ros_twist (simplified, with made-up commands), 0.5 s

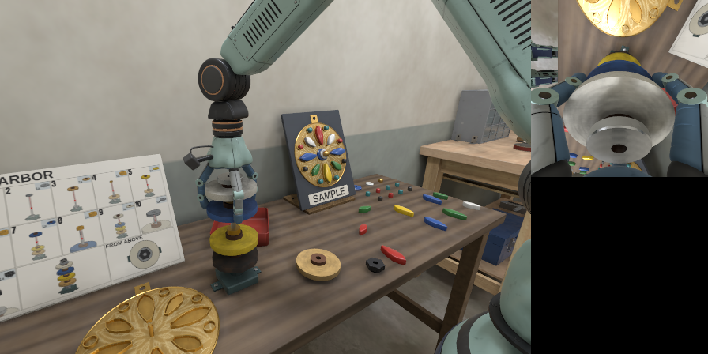R 417 238 200, 0 1 -100, 98 -17 0, 103, tips 0 -59 147, 51 29 148, -53 30 147. Base. Camera -69 425 440, 82 -46 -33, -49 -87 -1

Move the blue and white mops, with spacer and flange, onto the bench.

twist: {linear: {x: 0.001, y: -0.002, z: 0.161}, angular: {x: 0.00, y: 0.00, z: 0.00}}
gripper: {position: 0.088}
thumb: {thumb_x: 0.000, thumb_y: 0.000, thumb_z: 0.000}
index: {index_x: 0.000, index_y: 0.000, index_z: 0.000}
middle: {middle_x: 0.000, middle_y: 0.000, middle_z: 0.000}
cmd_vel: {linear: {x: 0.000, y: 0.000}, angular: {z: 0.000}}
